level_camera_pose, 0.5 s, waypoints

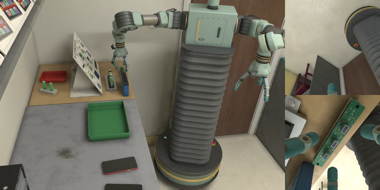R -113 861 1665, 5 100 2, 98 -5 19, 73, tips 0 -30 146, 45 26 147, -44 26 147. L 548 671 1106, 0 100 0, -99 0 15, 142, tips 0 82 147, 71 -41 147, -71 -41 147. Base. Camera 929, 2 54 84, 100 -3 0
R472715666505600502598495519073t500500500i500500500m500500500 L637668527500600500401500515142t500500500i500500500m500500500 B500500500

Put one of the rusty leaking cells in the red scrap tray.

R461697652501600501598499519047t500501499i484490500m516491500
